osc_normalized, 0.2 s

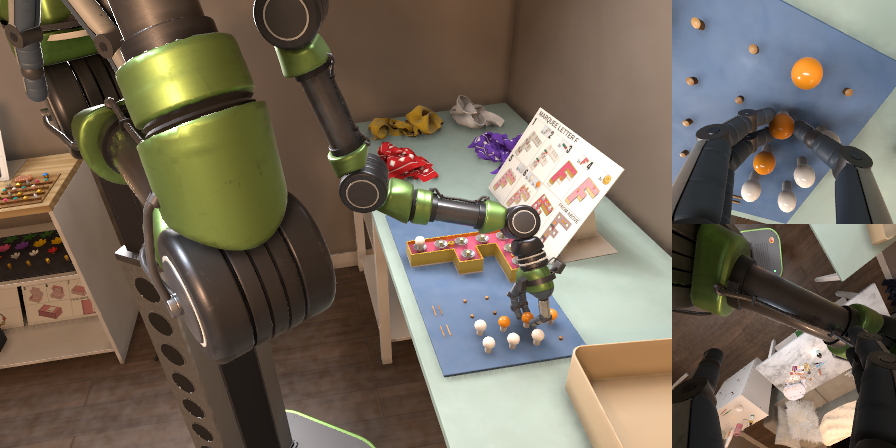R 234 -343 1600, 0 0 -100, 100 0 0, 126, tips 0 -75 146, 12 74 147, -12 74 147. L 543 326 841, -2 2 -100, 78 -62 -3, 16, tips 0 16 145, 12 -17 147, -12 -16 147. Base. Camera 624 -626 1736, -42 71 -56, 89 45 -9

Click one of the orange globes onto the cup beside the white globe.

[0.000, 0.000, 0.000, 0.000, 0.000, 0.000, -1.00, 0.000, 0.000, 0.000, 0.000, 0.000, 0.000, 0.000, 0.000, 0.000, 0.000, 0.000, 0.000, 0.000, 0.000, 0.000, 0.99, 0.000, -0.044, -0.033, 0.000, 0.039, -0.027, 0.000, 0.034, -0.021, 0.000, 0.000, 0.000]
